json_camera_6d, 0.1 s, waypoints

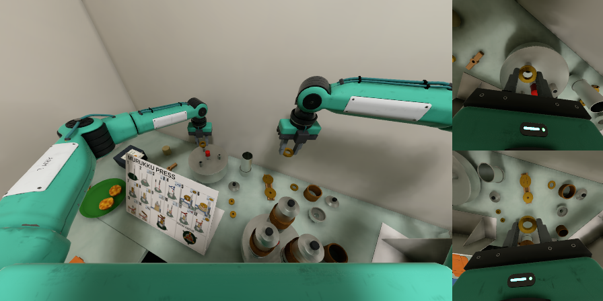R 221 0 534, 0 69 73, 100 1 -2, 38. L -124 -39 795, 0 68 73, 100 1 -1, 36. Base. Head 0 47. Camera 719, 0 -68 -73
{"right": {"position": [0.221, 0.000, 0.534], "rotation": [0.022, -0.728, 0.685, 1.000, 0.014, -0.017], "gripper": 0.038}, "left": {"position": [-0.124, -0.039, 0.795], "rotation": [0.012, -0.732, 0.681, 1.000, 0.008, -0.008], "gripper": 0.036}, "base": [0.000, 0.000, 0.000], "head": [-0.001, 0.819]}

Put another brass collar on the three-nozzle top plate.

{"right": {"position": [0.220, 0.000, 0.534], "rotation": [0.022, -0.728, 0.685, 1.000, 0.014, -0.018], "gripper": 0.028}, "left": {"position": [-0.123, -0.032, 0.802], "rotation": [0.029, -0.733, 0.679, 1.000, 0.018, -0.024], "gripper": 0.026}, "base": [0.000, 0.000, 0.001], "head": [-0.007, 0.822]}
